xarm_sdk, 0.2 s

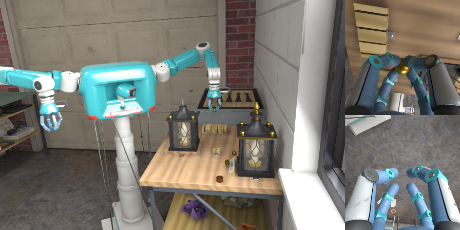R 317 -377 226, 0 0 -100, 40 -92 0, 22, tips 0 -18 123, 18 0 124, 0 18 124, -17 0 123. L 297 508 175, -1 1 -100, 94 35 0, 15, tips 0 13 122, 13 0 122, 0 -16 122, -15 0 122. Base. Camera 1685 -244 645, -90 32 -30, 35 94 -6
right.set_servo_cartesian([316.8, -376.8, 225.7, -179.9, -0.1, 23.3])
right.set_gripper_position(151)
right.move_thumb(0.0, -17.8, 123.2)
right.move_index(18.3, 0.0, 123.5)
right.move_middle(0.0, 18.0, 123.6)
right.move_ring(-17.4, 0.0, 123.1)
left.set_servo_cartesian([297.2, 507.7, 175.0, -179.9, -0.5, 110.5])
left.set_gripper_position(101)
left.move_thumb(0.0, 12.9, 122.2)
left.move_index(13.0, 0.0, 122.0)
left.move_middle(0.0, -15.6, 122.1)
left.move_ring(-15.5, 0.0, 122.0)
base.move(0.0, 0.0, 0.0)

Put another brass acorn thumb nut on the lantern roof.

right.set_servo_cartesian([317.0, -376.9, 225.6, -179.9, -0.1, 23.3])
right.move_thumb(0.0, -18.4, 122.6)
right.move_index(18.2, 0.0, 123.6)
right.move_middle(0.0, 17.9, 123.7)
right.move_ring(-17.8, 0.0, 123.2)
left.set_servo_cartesian([302.1, 489.6, 184.8, -179.8, -0.5, 119.5])
left.set_gripper_position(0)
left.move_thumb(0.0, -7.1, 109.6)
left.move_index(-14.2, 0.0, 102.0)
left.move_middle(-2.0, 12.5, 103.1)
left.move_ring(12.6, 0.0, 103.0)
base.move(0.1, 0.0, 0.0)
